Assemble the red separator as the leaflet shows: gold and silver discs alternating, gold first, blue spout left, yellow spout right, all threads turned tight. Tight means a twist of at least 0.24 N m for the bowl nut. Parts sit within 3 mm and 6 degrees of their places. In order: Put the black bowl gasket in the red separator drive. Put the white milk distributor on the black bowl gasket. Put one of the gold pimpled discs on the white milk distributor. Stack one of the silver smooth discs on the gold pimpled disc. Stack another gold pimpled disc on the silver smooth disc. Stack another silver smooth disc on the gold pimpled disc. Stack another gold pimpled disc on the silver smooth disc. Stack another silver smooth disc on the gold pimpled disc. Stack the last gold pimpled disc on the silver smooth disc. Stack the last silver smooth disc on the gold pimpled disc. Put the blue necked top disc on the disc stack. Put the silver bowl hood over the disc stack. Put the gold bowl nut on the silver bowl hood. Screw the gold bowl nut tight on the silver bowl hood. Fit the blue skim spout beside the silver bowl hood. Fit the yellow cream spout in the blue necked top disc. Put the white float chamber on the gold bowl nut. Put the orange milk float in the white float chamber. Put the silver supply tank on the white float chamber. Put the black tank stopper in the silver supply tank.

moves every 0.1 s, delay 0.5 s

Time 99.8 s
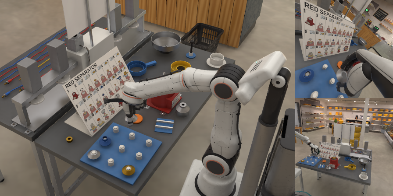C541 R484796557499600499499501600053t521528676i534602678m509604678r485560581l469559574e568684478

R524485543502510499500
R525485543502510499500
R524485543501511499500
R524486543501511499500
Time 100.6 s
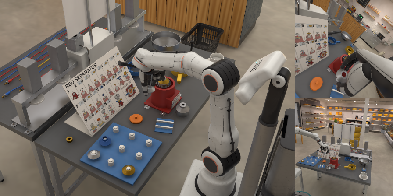C541 R505782595500600499531501595053t521528676i534602678m509604678r485560581l469559574e563686487

R520506536502508499500
R514508526502506499500
R508505513502504499500
hold
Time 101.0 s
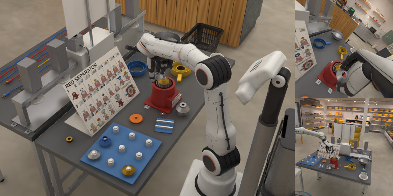C541 R515777614500600499546501589053t521528676i534602678m509604678r485560581l469559574e558688497

R500499499501500500500t499506499i500497499
hold
hold
hold
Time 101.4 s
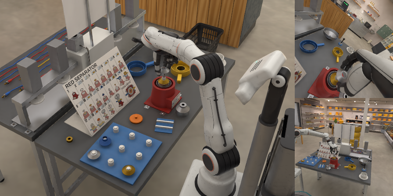C541 R523779628500600499556501583053t521528676i534602678m509604678r485560581l469559574e555693509

hold
hold
hold
R500499498
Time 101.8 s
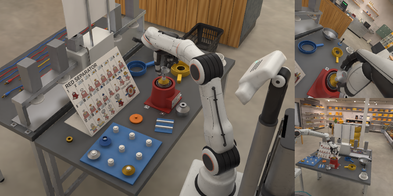C541 R523779629500600500556500583053t521528676i534602678m509604678r485560581l469559574e555693510

R500499497
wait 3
R500509500
R500520500
R501526500t501506500
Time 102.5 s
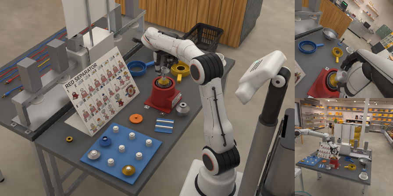C541 R523779628500600500556500583053t520528676i534602678m509604678r485560581l469559574e555693509

R501524499
R501521499
R500516499
R500511499
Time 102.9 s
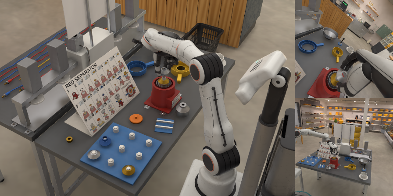C541 R523782628500600500556500583053t520528676i534602678m509604678r485560581l469559574e554693510

R500507499
R500504499
hold
hold
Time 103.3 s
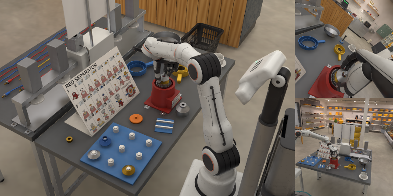C541 R523793629500600500556500583053t521528677i534602678m509604678r485560581l469559574e553695512

hold
Rt501503500i500498500m500498500
Rt500499500i500499500m500499500
Ri500501500m500501500
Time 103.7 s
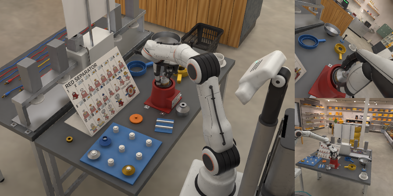C541 R523796629500600500556500583053t521528677i534602678m509604678r485560581l469559574e553695513

Rt500498500i500502500m500502500
Rt500498500i500503500m500503500
Rt500497500i500503500m500503500
Rt500497500i500505500m500504500r500498503l501498503
R501499499r500498506l501497504
Rr500499505l500499503
Rr500500503l500500502
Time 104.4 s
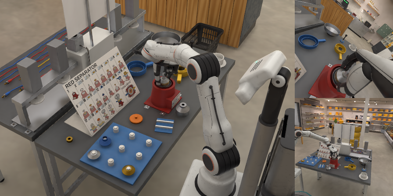C541 R523796629500600500556500583056t521526677i534603678m509605678r485560581l469559574e553695513

Rr500500503l501500502
Rl501500502
R500491499r500500503l501500502
R500475498r500500503l500500502
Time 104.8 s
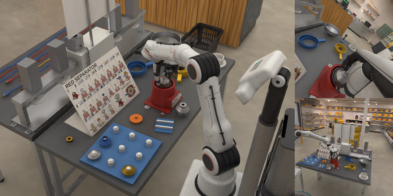C541 R523796629500600500556500583064t521523677i534608678m509609678r486558584l469557577e553695513

R499462493r500500503l500500502
R495456483500499500500r500500503l500500502
R491463471500497500500l501500502
R487476459500496499500r500499502
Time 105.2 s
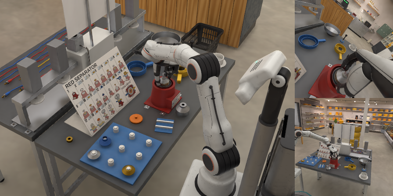C541 R523796629500600500556500583065t521523677i534609678m509610678r486558589l469556580e553695513

R485490452499496499500l501499502
R484501450499496500500
R483509449499495500500
R483512449499495500500
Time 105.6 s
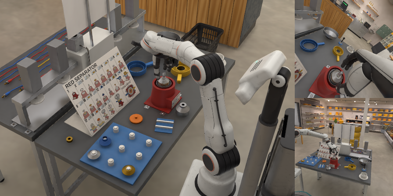C541 R521780624499600500555500583065t521523677i534609678m509610678r486558593l469556583e555692507

R484514451499495500500
R484515450498496500500
R484516450498496500500
R484517451498495500500
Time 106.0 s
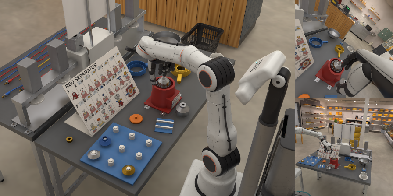C541 R515777603500600501550499587065t521523677i534609678m509610678r486557594l470555585e560687493

R484517451498495501500
R484517451499496501500
R485517452499496500500
R484518451498495500500
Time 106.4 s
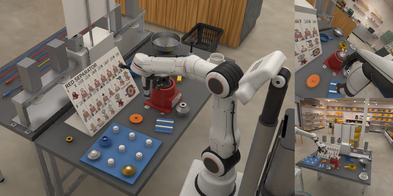C541 R507783582501600501544499590065t521523677i534609678m509610678r486557594l470555585e566685483

R484518451498495501500
R485518452498496501500
R485519452498496500500
R484520452498495500500
